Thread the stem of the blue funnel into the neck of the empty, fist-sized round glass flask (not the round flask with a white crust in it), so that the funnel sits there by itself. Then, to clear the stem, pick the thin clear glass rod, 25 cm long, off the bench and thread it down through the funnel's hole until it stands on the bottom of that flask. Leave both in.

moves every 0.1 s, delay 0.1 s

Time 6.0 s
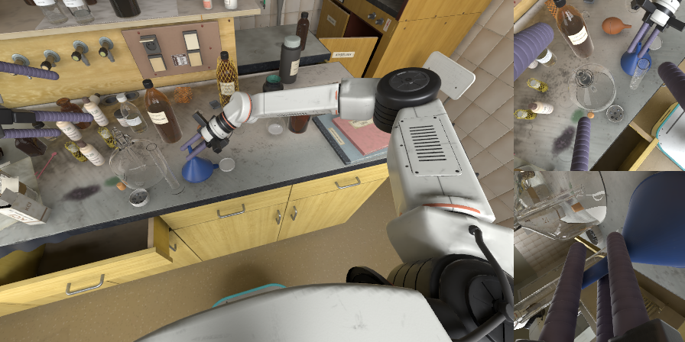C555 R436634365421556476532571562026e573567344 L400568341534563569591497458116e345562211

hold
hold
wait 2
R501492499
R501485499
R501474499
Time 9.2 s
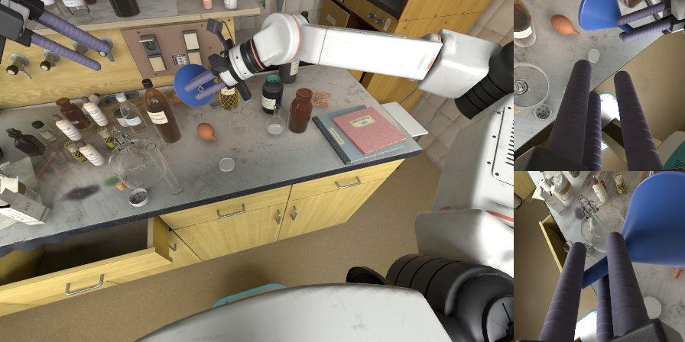C556 R455576371412548505489470595026e601548330 L424548356550576542586451487030e355531243

R509487501516494503500 L513489506493498495500
R509486502516494504500 L513489507493498495500
R510486502516494504500 L513488506494498495500
R510486501516494503500 L513488506494497495500
R509486501516494503500 L513489506493497494500
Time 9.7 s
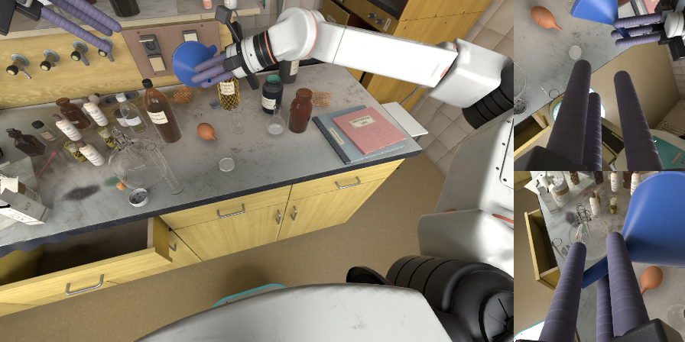C556 R459569373409540508482441579026e607553327 L431542360556576534581442498030e360525252

R508486501517494504500 L512489506493497494500
R509487501517494504500 L512488506494498495500
R509486500516494503500 L513488506494498495500
R509486500516494503500 L513488506493497495500
R509486501516494504500 L513488506493497495500
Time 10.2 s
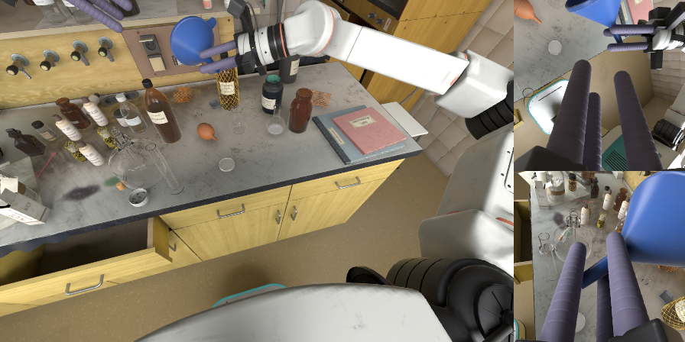C556 R464562374406532509478419554026e611558324 L438536364562574526575434510030e366522260

R509486501516494504500 L513488506494498494500
R509487500516494503500 L513488506493498494500
R508487500517494503500 L512489506493497495500
R508486501517494504500 L512488506494497495500
R509486500516494504500 L512488506494497495500
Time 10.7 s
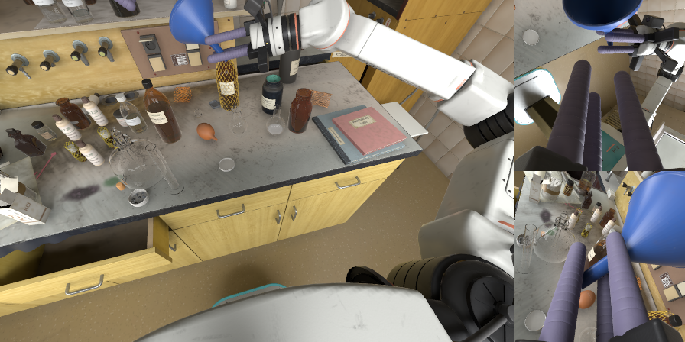C556 R469555375403523507479405523026e614564323 L445529368568571519567430524030e373519268

R509486500516495503500 L512488505493498495500
R507488500515495503500 L511489505494498495500
R506490499512495502500 L509491504495498496500
R504492499508497502500 L506494502497499497500
R502494498506498501500e500499500 L504495501498499498500
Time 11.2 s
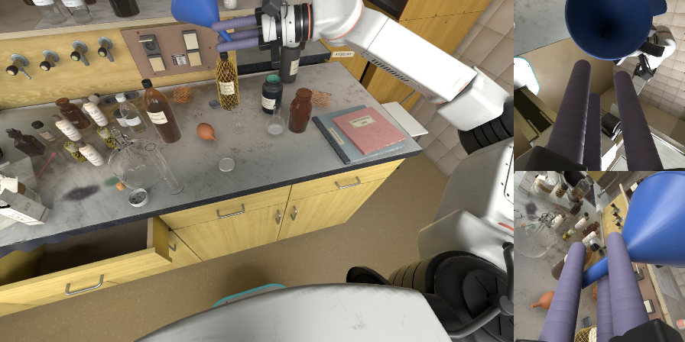C556 R474549376401516502484402493026e615569322 L451524372573567514559428535030e379518274

R501497498
hold
hold
hold
hold
hold
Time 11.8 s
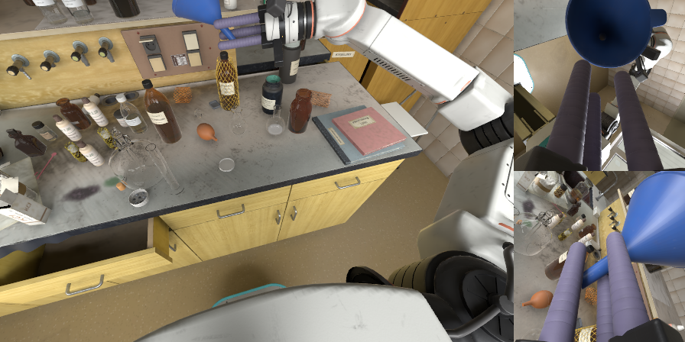C556 R475548376401515501485402488026e615568322 L452523372574566513558427537030e380518275

R499499498 L500499497
R498499498 L499499496
hold
hold
hold
hold
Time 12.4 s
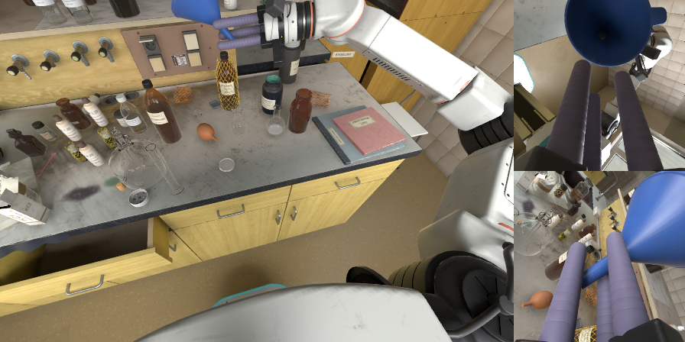C556 R474548376401515501485402488026e615568322 L452523372574566513558427537030e380518275

L503501499
L506504500
L509507501
L512510502
L515513502
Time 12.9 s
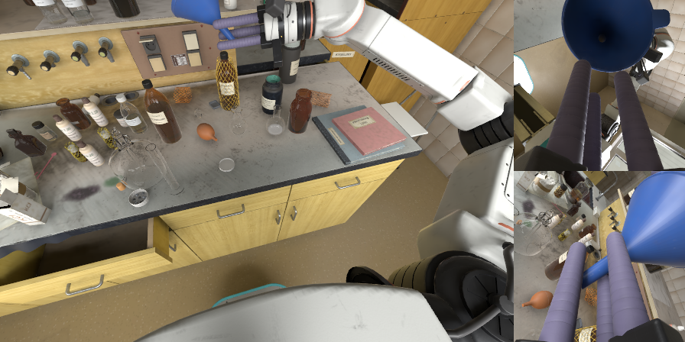C556 R474548376401515501485402488026e615568322 L455525373574566513558427537030e380518276

L516515502
L515513502
L512510500
L509507499
L506505498
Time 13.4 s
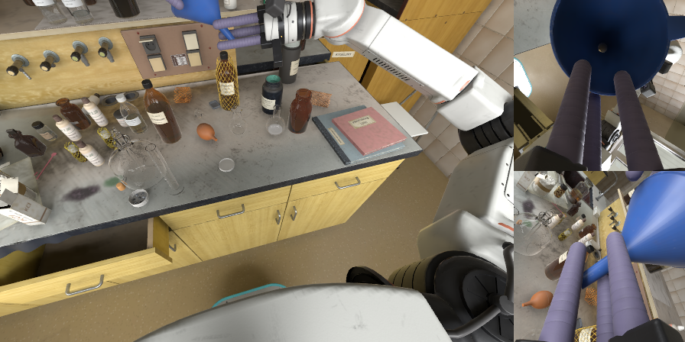C556 R474548376401515501485402488026e615568322 L463533374574566513558427537030e381521278

L503503498
L501501498
R499498498 L501500498
hold
L500500498500500499482
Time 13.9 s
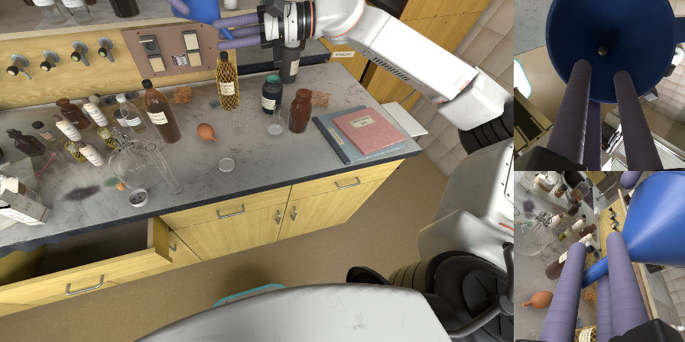C556 R474548375401515501485402488026e615568322 L465534375574566513558427537030e381521279

hold
L499499498500500500500
hold
hold
hold
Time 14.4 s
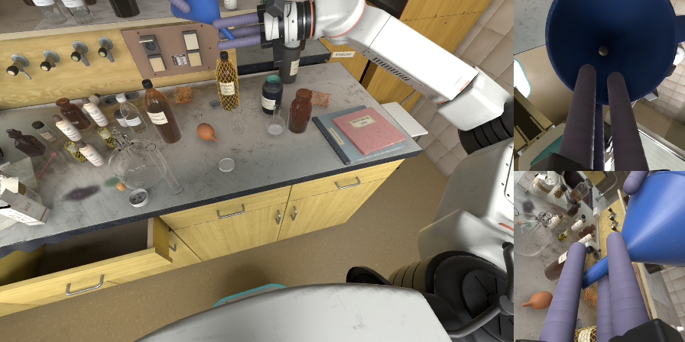C556 R474548375401515501485402487027e615568322 L465534374574566513558427537016e380521279

L499499498500500500494
L499499498
hold
hold
R499499499500500500510
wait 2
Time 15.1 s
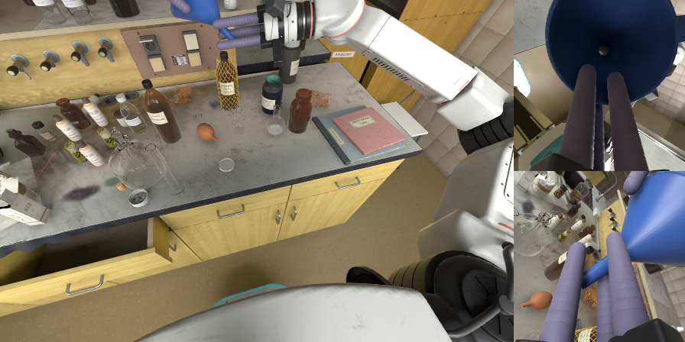C556 R474548375401515501485402487027e615569322 L465534374574566513558427537016e381521279

hold
R503499498
R508498498
R515497498
R524497497499501500500
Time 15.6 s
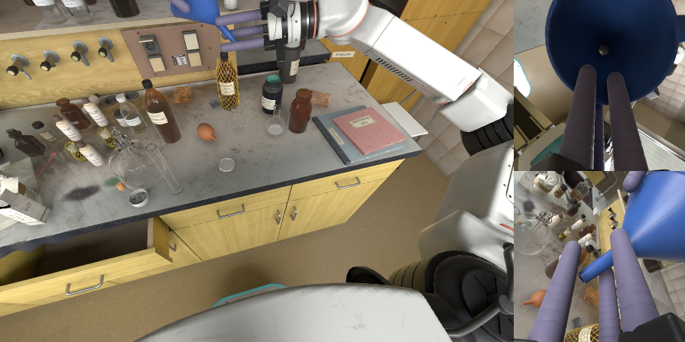C556 R478547375401515501485402488037e617569320 L465534374574566513558427537016e381521279

R530499495497502499500
R535502493494503499500
R536506491490505499500 L500501499501500501500
R534511489487507498500 L501507502502500503500
R532514488485508497500 L502515507503500506500
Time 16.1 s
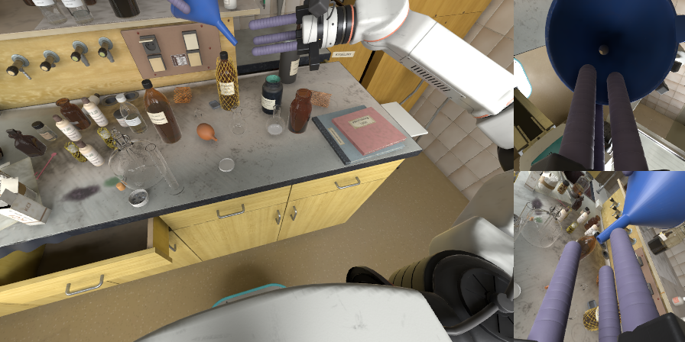C556 R495550373402517506483401501037e627569309 L465535375574566513559428536016e380521279

R532516487485508497500 L503524512505500509500
R532516487485508497500 L505533517506500512500
R532516487484508497500 L507539520507499514500
R532516486484508497500 L507542521508499516500
R532516486485509497500 L506542521508499516500
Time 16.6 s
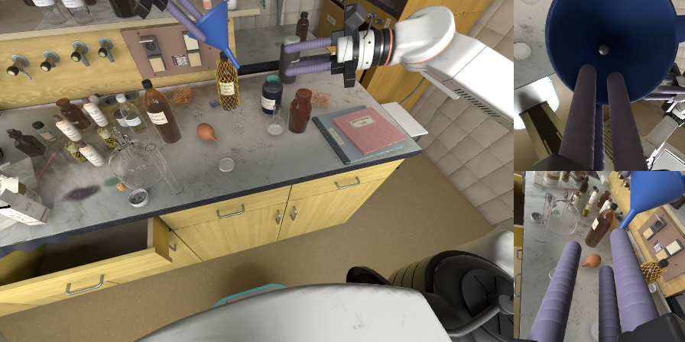C556 R513559366405525516481407533037e638568288 L468553384558579521573438530016e386520283

R532516486484509497500 L506542521508499516500
R532516486484508497500 L505541522509500516500
R529515487486507497500 L505541522509500517500e529497514
R526513489487507498500 L506541522508499517500
R520510491490505498500 L506539521508499515500
